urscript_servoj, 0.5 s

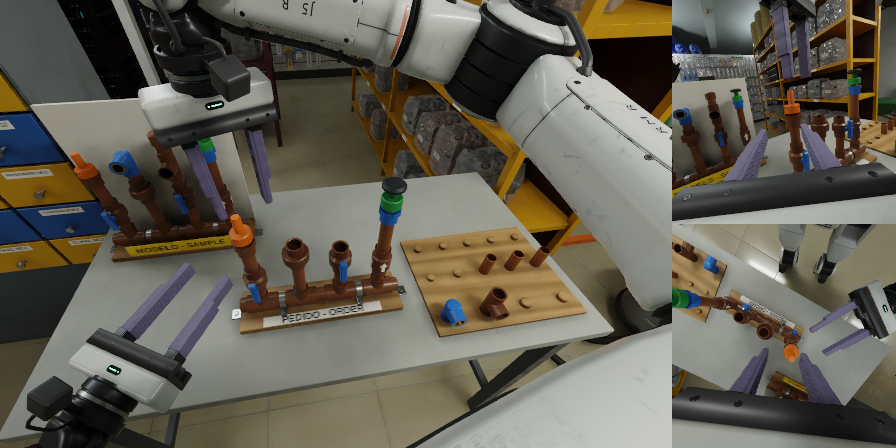R joints 101 13 -83 77 -83 103 -120, 495 -40 331, 3 -2 -100, -10 99 -2, 57. L joints -5 37 -29 123 -131 8 -19, 466 51 222, 72 -69 -1, -69 -72 1, 62. Torso joints 395. Base. Head -24 45. Camera 145 -33 607, 65 -29 -71, -41 -91 0
servoj([1.7707, 0.2318, -1.4405, 1.3474, -1.4493, 1.7922, -2.1020]) # right
rq_move(142) # right
servoj([-0.0805, 0.6402, -0.5096, 2.1385, -2.2940, 0.1414, -0.3275]) # left
rq_move(132) # left
set_torso([0.395])
set_base([0.000, 0.000, 0.0000])
set_head([-0.4173, 0.7862])

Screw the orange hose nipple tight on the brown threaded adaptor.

servoj([1.7421, 0.1696, -1.4355, 1.2462, -1.4652, 1.7776, -2.5282]) # right
servoj([0.0604, 0.6048, -0.6378, 2.0712, -2.3681, 0.1470, -0.2478]) # left
set_base([0.000, 0.000, -0.0003])
set_head([-0.4150, 0.7848])
